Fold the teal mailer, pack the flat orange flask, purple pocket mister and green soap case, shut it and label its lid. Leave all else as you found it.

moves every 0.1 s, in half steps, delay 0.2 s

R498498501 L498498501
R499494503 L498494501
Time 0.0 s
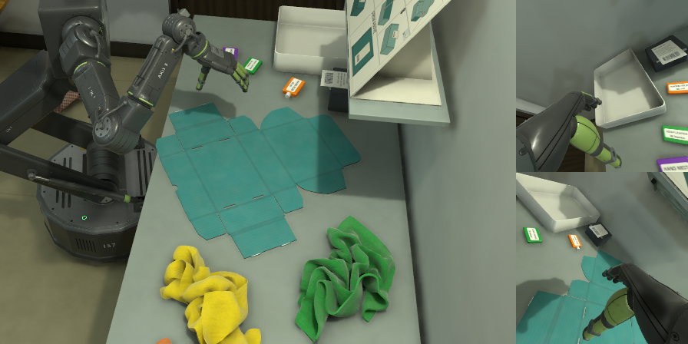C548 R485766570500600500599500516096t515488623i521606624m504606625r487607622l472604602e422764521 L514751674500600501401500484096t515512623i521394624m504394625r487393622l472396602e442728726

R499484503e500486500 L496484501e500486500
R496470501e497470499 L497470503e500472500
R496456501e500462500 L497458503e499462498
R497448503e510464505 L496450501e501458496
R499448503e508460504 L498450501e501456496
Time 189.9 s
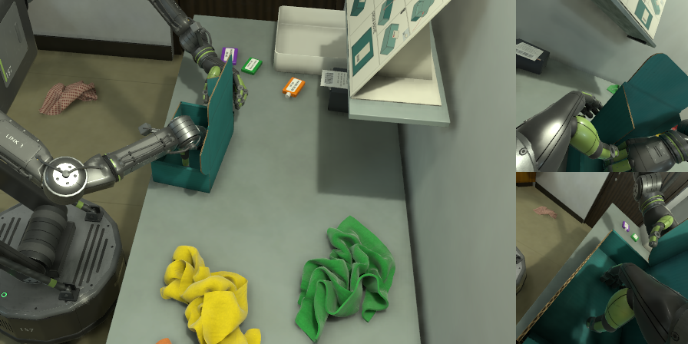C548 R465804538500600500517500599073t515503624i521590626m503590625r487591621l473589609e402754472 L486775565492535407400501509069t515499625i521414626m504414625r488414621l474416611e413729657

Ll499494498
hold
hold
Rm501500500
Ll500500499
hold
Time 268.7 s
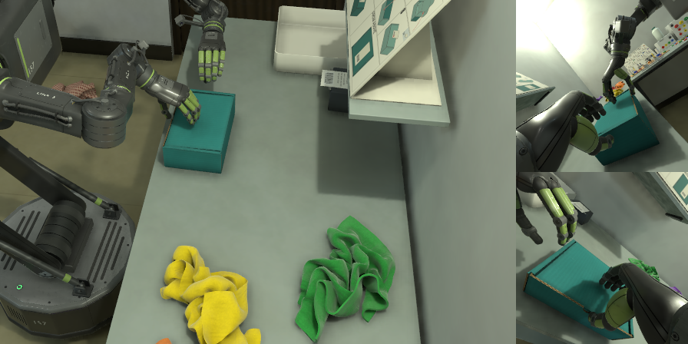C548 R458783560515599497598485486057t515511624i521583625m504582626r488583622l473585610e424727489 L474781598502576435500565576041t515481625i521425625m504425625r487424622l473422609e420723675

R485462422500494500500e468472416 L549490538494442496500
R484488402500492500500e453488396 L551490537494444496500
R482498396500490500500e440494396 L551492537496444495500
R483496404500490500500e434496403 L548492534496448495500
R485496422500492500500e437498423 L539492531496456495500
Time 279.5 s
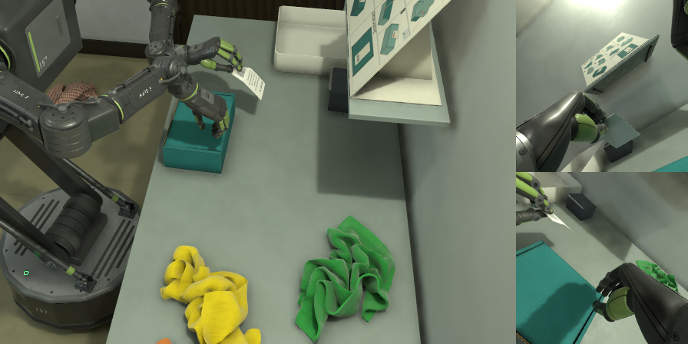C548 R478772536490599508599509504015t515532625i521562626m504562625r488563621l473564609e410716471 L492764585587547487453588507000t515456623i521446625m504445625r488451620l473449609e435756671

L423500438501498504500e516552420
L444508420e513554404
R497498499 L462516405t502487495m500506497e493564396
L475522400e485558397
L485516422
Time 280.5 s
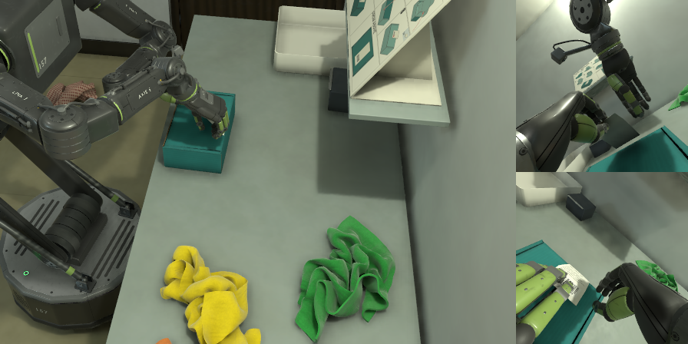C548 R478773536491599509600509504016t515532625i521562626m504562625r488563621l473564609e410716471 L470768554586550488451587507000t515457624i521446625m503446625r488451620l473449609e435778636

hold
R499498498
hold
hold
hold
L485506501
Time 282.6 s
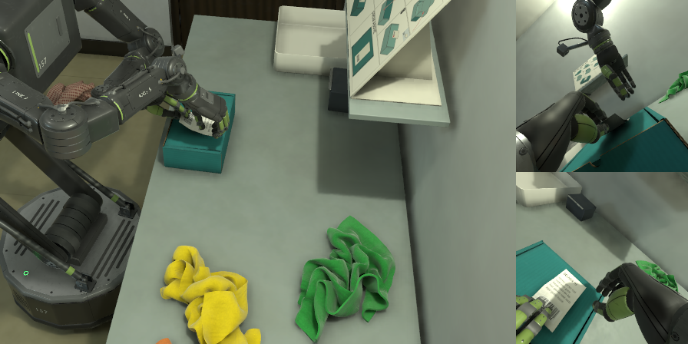C548 R478773537491599509600509504016t515532625i521562626m504562625r488563621l473564609e410716471 L460781555586550487450587507000t515457624i521446625m504446625r488451620l473449609e425785638

R500510578e536498559
R498524554
R494540525
R493542509
R494536502
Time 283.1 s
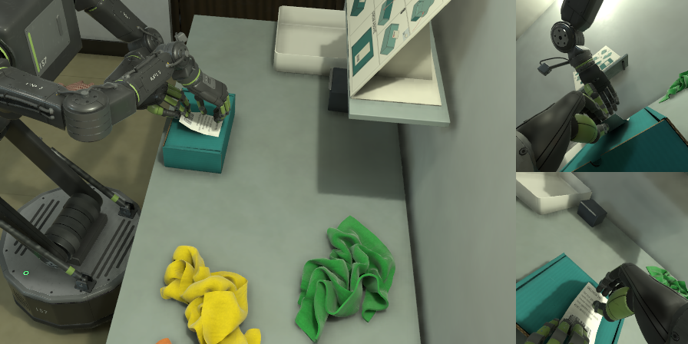C548 R478777555490599508599509504016t515532625i521562626m504562625r488563621l473564609e418717484 L460781556586550487450587507000t515457624i521446625m504446625r488451620l473449609e425785638

R497528499
R497522499
R496520499
R496524499
R496526499
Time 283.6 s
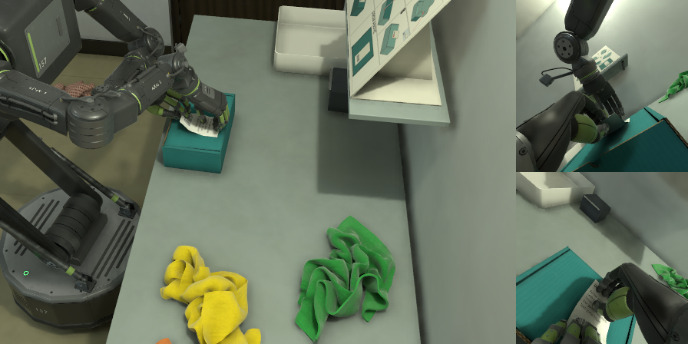C548 R478785556491599509600508504014t515532624i521562626m504561625r488563621l473564609e419722485 L460781556586550487450586507000t515457624i521447625m504446625r488451620l473449609e425785638

R493524498t499498500
Rm500504502
Rt499497501
Rt499497501i501503501m500505503 Lt501490497i499507497m500504498
Rt499496501m500506503 Lt500497499i500502499m500501499
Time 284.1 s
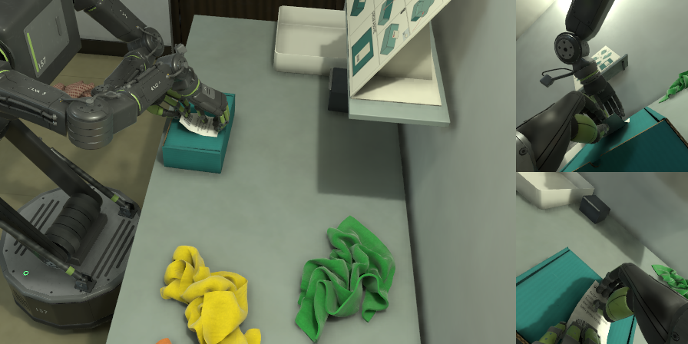C548 R478785556492599509600507504011t515533624i521560625m504559624r488563621l473564609e419723485 L460781556586550487450587507000t514457624i521447625m504446625r488451620l473449609e425785639

Ri501504501 Lt500501500i500499500m500499500r500499500l500499500
Rt498495501m499507503 Lt500503500i500497500m500497500r500496500l500496500
Rm499508503 Lt500504500i500495500m500495500r500494500l500495500
Ri500505502m499508504 Lt501511499i500490500m500491500r500491500l500488500
Rt498495501m499509504 Lt501512499r500491501l500491500
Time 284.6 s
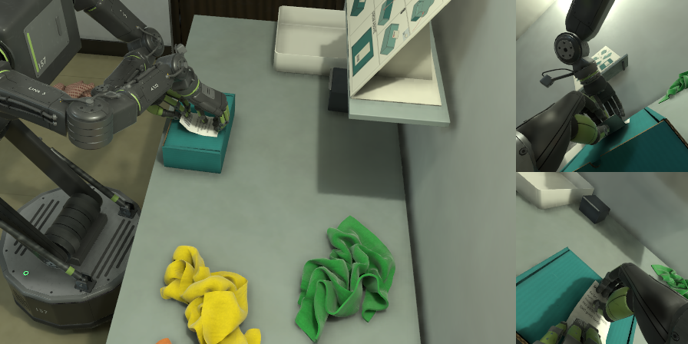C548 R478785556493599509600507504012t516533624i521560625m504559624r488563621l473564609e419723485 L460780556586550487450587507001t514461624i521445625m504444625r488448620l473446609e425785638

Ri500506502m499510504 Lt501511499r500491501l500493500
Rm500510504 Lt501507500m500498501r500494501l500495500
Ri501506502 Lt501503500
Rt500497501m500511505 Lt501500500
Ri501507502 Lt501498501
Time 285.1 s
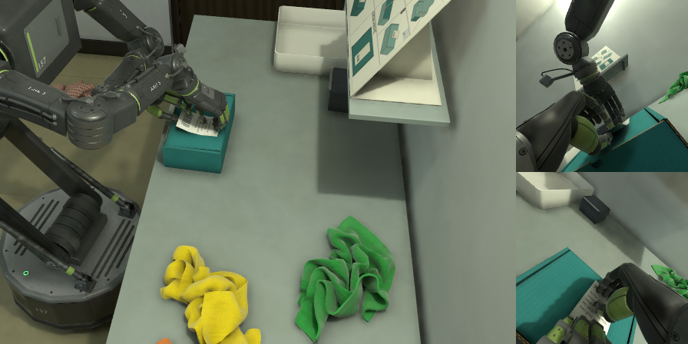C548 R478785556493599509600507504015t514530624i521561625m504560624r488563621l473564609e419723485 L460780556586550487451587507026t515476624i521436625m504435625r488436621l473434609e425785638

Rm500512505 Lt501497501
Rt501500500 Lt501497501
Lt501496500
Rt501502500m499513505
Rt500502499i500507501 Lt501497500
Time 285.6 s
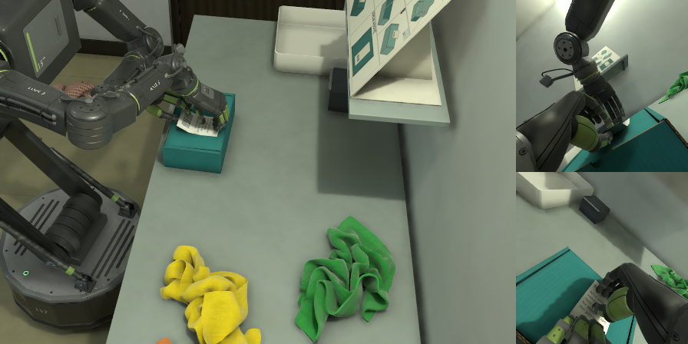C548 R478785556493599509600507504017t514529625i521561625m504561624r488563621l473564609e419723485 L460780556586550487451587507023t515474625i521436625m504435626r488435621l473433609e425785638

Rt500503499 L502500499
Rm499513505 L504502499t501498500
Ri501507502 Lt501499499
Rm500514506
hold
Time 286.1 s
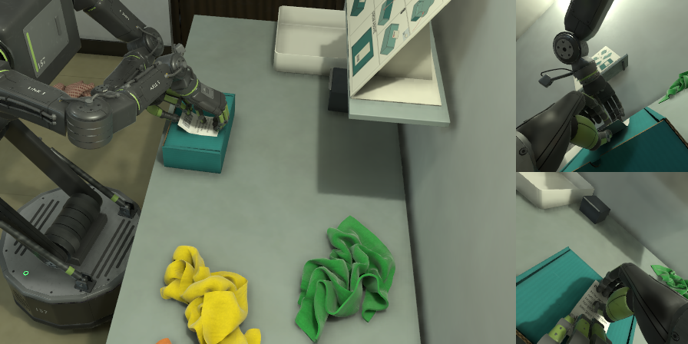C548 R478785556493599508600507504015t515531624i521562625m504561624r488563621l473564609e419723485 L460781556586550487451587507020t515470625i521436625m504435626r488435621l473433609e425785638

hold
L497498499
Rm499514506 L494498500
Rm499515506 L490498501
L485498501500500500500t501499500e485510501
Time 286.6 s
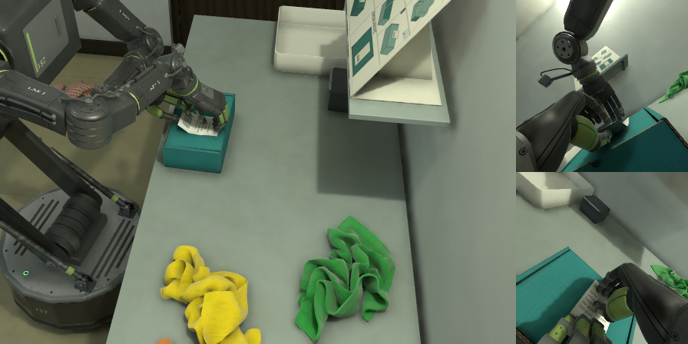C548 R478785556493599508600507504015t515532624i521562625m504561624r488563621l473564609e419723485 L460781556586550487451587507021t515472624i521436625m504435626r488435621l473433609e425785638

L486500503t500500501e477514502
L486500503e477512502
L482500504t499500500
Rm500515506 L480500503
L486500503
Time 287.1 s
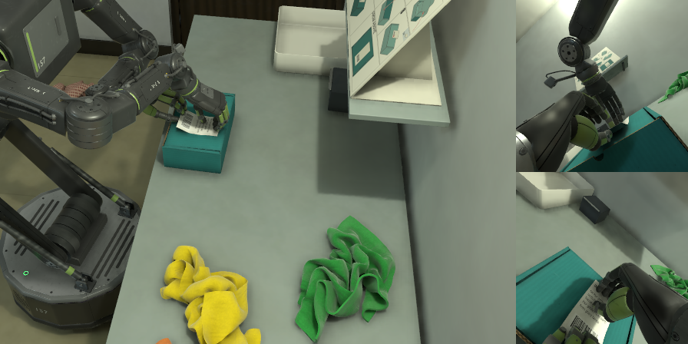C548 R478785556493599508600507504015t515532624i521563626m504562625r488563621l473564609e419723485 L456780556586550487451587507021t516471625i521436625m504435626r488435621l473433609e421788639

hold
Rm499516506
Ri500505501
L499500504
L484494527e473508526
Rm499516507 L472486552e461506552
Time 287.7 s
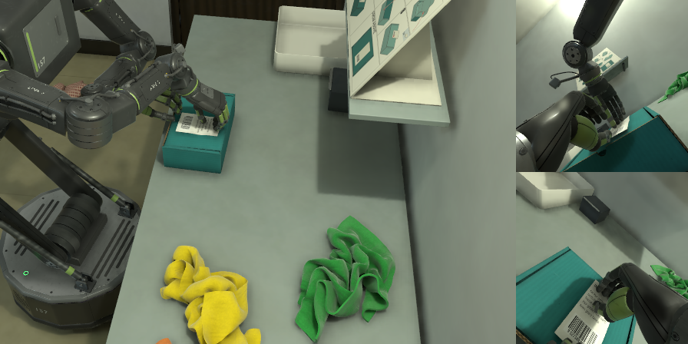C548 R478785556493599508600507504016t515532624i521563626m504562625r488563621l473564609e419723485 L453780557586550487451587507020t515471624i521436625m504435626r488435621l473433609e419788639

L489484572501504502500e483484578
L521486577501508504500e512456595
Ri500502501m500516506 L559490553503516509500
L586490522505524515500
Ri500501501 L596492508505528520500
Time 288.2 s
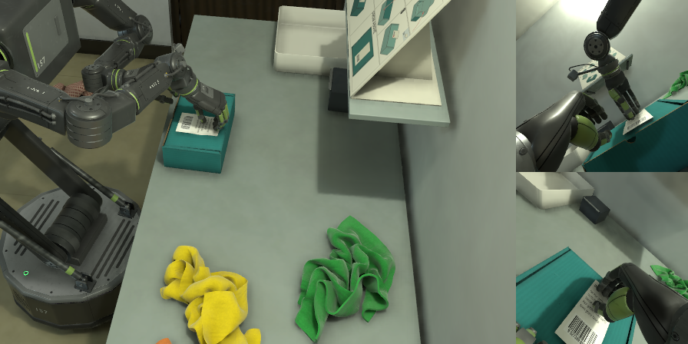C548 R478785556493599508600506504017t515532624i521565626m504562625r488563621l473564609e419723485 L453777572584552484449585511020t515471624i521436625m504435626r488435621l473433609e416785655

L591496506505526520500
Ri500501500m500517506 L563512505502518512500
Ri500501500 L530530502500508506500
Ri501500500 L510536499501502502500
Ri501500500m500518506 L501532497
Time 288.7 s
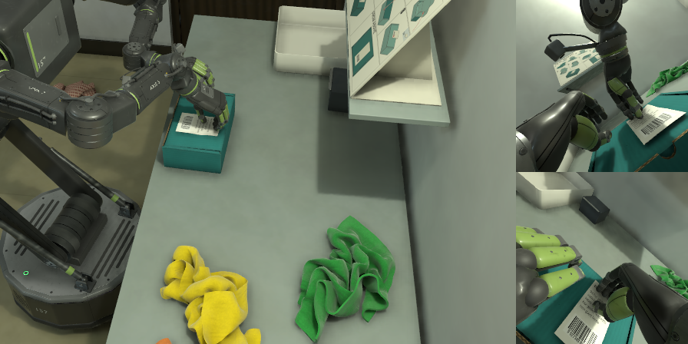C548 R478785556493599508600506504016t515532624i521564626m504561625r488563621l473564609e419723485 L473779575571564470441577525020t515471624i521436625m504435626r488435621l473433609e426765673

Ri500499500 L501528497
L501526497
Rm500519505 L502522499t500506502
Ri499499499 Lt500510503
Ri499499499 Lt500514503
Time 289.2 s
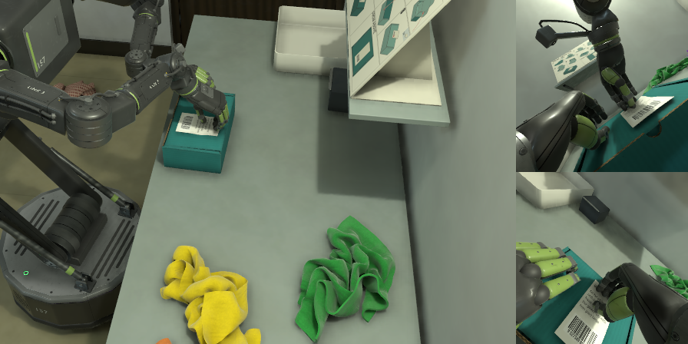C548 R478785556493599508600506504016t515532624i521564626m504562625r488563621l473564609e419723485 L473785575571563469442577525012t515462622i521436625m504435626r488435621l473433609e424766673

Ri499498499 Lt500516504
R496524501i500499500m500517506 Lt500518504
R490522514m500517507 Lt501520504
R482520528 Lt501522504
R461520529 Lt501523504
R443522520 Lt501524504
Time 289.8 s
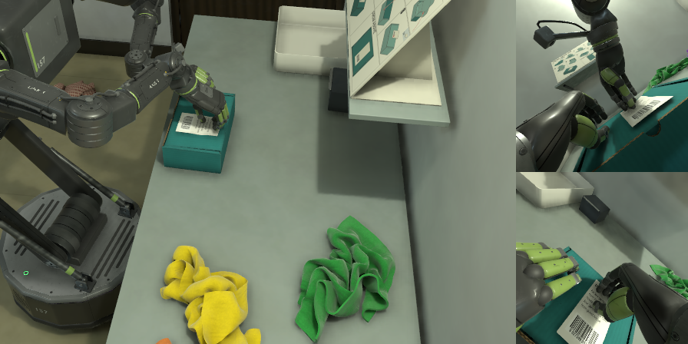C548 R477785557493599508600506503016t515532624i521562625m504564625r488563621l473564609e419723486 L473785575571563469442577525012t515463622i521436625m504435626r488435621l473433609e424766673

R435524514m501509504 Lt501525503
R431524514m502500502 Lt501526503
R429524510m502490500 Lt501527503
R434522504m502483499 Lt501528503
R442522486m501474498 Lt501529503
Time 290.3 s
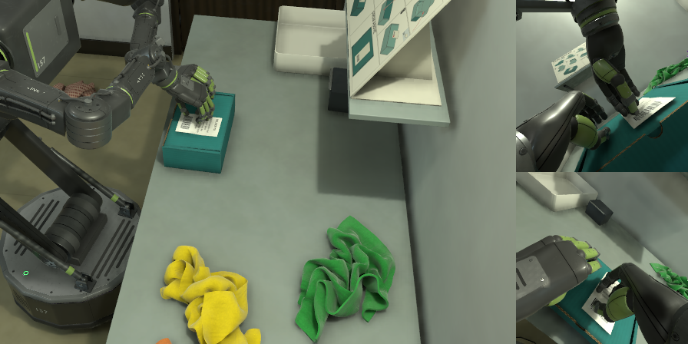C548 R464784561496600508600504503029t515532624i521562625m503589631r488563621l473564609e419723485 L473784575571563469442578525015t515465623i521436625m504435626r488435621l473433609e424766673

R462522465m500473496 Lt501530502
R498516458m500481496 Lt500531502
R528512465m500489496 Lt499532502
R547508477 Lt499532502
R556508484m499501500 Lt500533502
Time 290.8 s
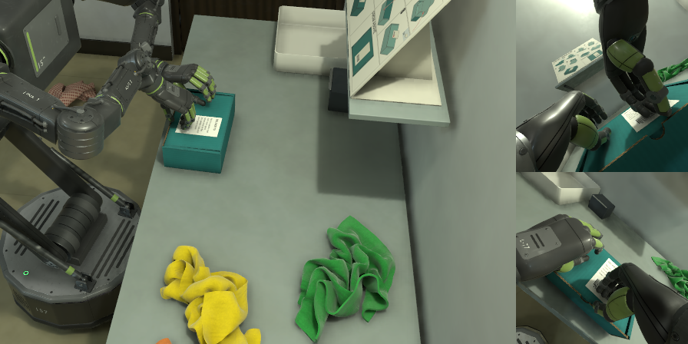C548 R457786556492599508600507504013t515532624i521562625m505557625r488563621l473564609e415724478 L473784575571563469442578525016t516467623i521436625m504435626r488435621l473433609e424766673

R559510488i500504501m499503501 Lt500534502
R559512488i501506502m499505502
R561512487i501508502m499507502 L501524497t499535501
R557514488i501510503m499509503r499504502
R537514491i501512503m500510503 Lt500535501
